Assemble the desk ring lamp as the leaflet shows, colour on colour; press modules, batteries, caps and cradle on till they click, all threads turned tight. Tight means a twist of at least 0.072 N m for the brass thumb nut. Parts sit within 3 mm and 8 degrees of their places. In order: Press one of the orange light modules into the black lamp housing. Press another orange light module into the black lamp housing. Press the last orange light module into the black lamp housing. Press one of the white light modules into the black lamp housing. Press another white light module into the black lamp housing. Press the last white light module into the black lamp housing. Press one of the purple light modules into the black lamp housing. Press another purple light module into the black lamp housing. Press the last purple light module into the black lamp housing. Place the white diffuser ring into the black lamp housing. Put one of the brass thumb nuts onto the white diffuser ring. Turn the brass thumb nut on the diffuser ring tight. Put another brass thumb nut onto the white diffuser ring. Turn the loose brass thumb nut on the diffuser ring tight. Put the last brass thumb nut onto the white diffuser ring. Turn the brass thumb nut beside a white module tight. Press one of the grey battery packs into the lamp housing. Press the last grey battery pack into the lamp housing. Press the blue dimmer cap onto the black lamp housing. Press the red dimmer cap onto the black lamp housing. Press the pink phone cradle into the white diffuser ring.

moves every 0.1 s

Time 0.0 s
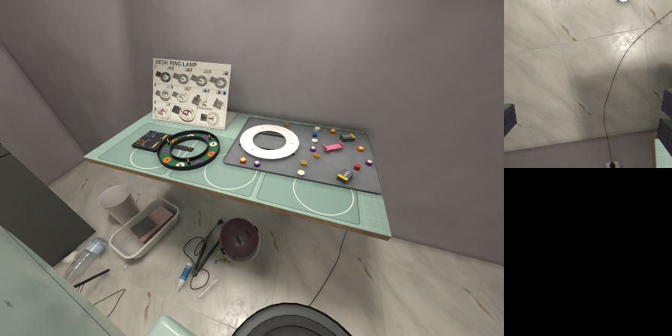C543 R616580255500600500412500547120e568548185 E528543

hold
B504500502
B514502507
B528504514
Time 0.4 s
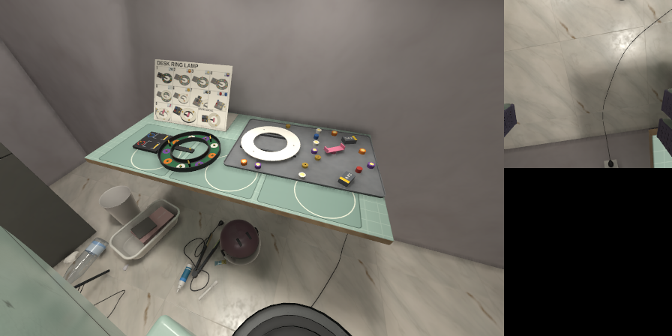C543 R616580256500600500412500548120e568548183 E528543

B541505520
B551506525
B558508529
B561509530
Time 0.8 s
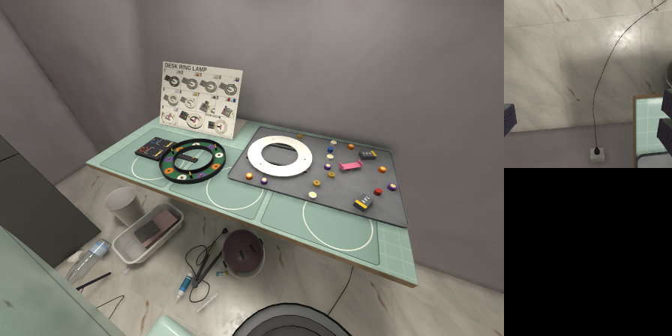C543 R616580255500600500412500547120e567548180 E528543

B561509530
B559508529
B551507526
B541505521
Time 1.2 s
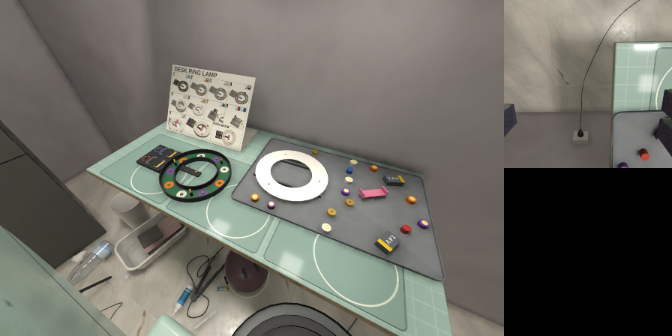C543 R616580255500600500412500547120e567548181 E528543

B528503515
B516502508
hold
hold
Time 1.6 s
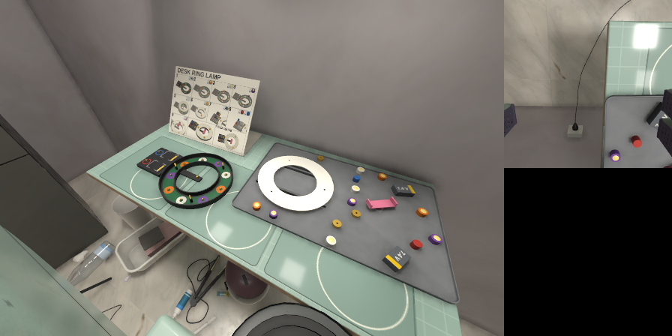C543 R616580255500600500412500547120e568548185 E528543

hold
hold
hold
hold
hold
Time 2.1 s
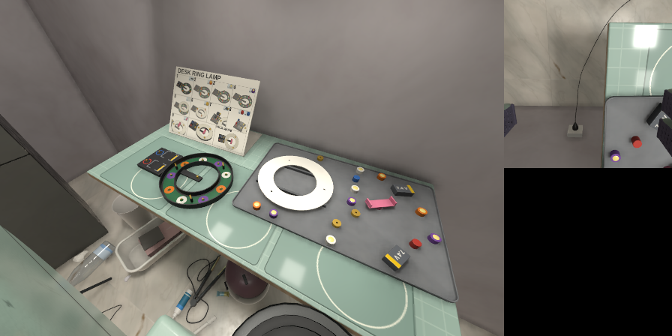C543 R616580255500600500412500547120e568548185 E528543

R502504511500502500460
R504508524500504500460
R507513537500507500460e519497523
R509516547500509500460e523495531
